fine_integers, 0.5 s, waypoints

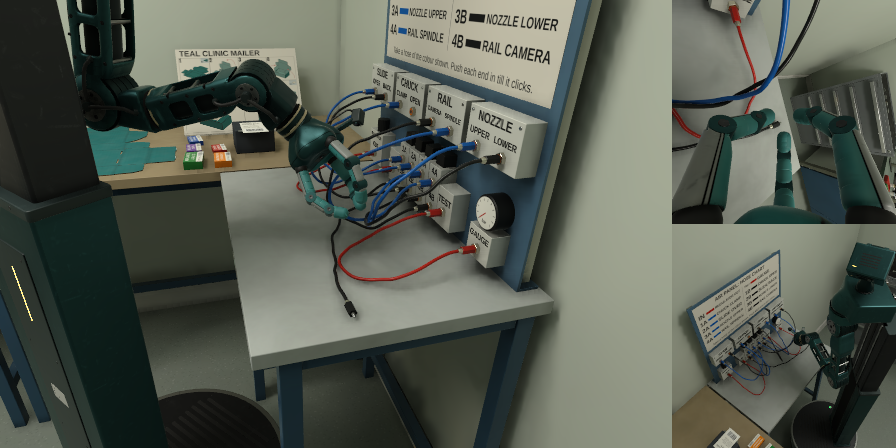R 194 -348 148, -14 -78 -61, -93 -11 34, 27, tips 0 -21 152, 19 11 153, -19 11 153. Base. Camera -360 -697 444, 73 50 -46, 57 -82 2
19359,-34778,14801,18188,-13754,5078,2656,0,-2137,15222,1875,1083,15259,-1880,1085,15265,0,0,0

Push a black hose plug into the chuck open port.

12927,-40309,5102,14876,-17222,1991,2664,0,-2136,15227,1883,1045,15262,-1889,1049,15269,0,0,0
